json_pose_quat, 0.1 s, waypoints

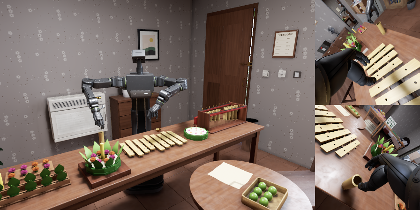R 575 -316 943, 0 1 -100, 88 47 0, 47, tips 12 9 105, 20 69 105, 6 69 105, -9 34 55, -18 33 50. L 598 84 997, 0 0 -100, -42 91 0, 43, tips 12 -11 105, 20 -67 106, 5 -67 105, -8 -34 55, -18 -33 50. Base. Camera 2062 -18 1488, -96 9 -25, 10 100 -1
{"right": {"position": [0.575, -0.316, 0.943], "rotation": [0.004, -0.514, -0.858, -0.003], "gripper": 0.047, "thumb": [0.012, 0.009, 0.105], "index": [0.020, 0.069, 0.105], "middle": [0.006, 0.069, 0.105], "ring": [-0.009, 0.034, 0.055], "little": [-0.018, 0.033, 0.050]}, "left": {"position": [0.598, 0.084, 0.997], "rotation": [0.001, -0.213, 0.977, 0.000], "gripper": 0.043, "thumb": [0.012, -0.011, 0.105], "index": [0.020, -0.067, 0.106], "middle": [0.005, -0.067, 0.105], "ring": [-0.008, -0.034, 0.055], "little": [-0.018, -0.033, 0.050]}, "base": [0.000, 0.000, 0.000]}

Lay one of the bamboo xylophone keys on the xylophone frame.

{"right": {"position": [0.575, -0.317, 0.941], "ring": [-0.009, 0.034, 0.054], "little": [-0.018, 0.033, 0.049]}, "left": {"position": [0.597, 0.083, 0.995], "rotation": [0.000, -0.215, 0.977, -0.002], "gripper": 0.044, "thumb": [0.012, -0.010, 0.105], "index": [0.019, -0.068, 0.106], "ring": [-0.009, -0.034, 0.054], "little": [-0.017, -0.033, 0.049]}}
